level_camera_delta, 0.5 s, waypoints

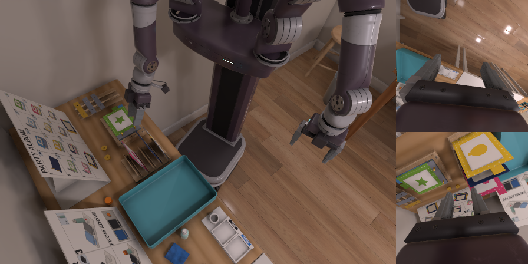R -190 769 560, -25 91 -32, 49 -17 -85, 43. L 373 655 382, 0 100 0, 82 0 -57, 94. Base. Camera 1765, 5 83 55, 100 -6 0

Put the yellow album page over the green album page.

R584500451498488536500 L501501499 B500500500
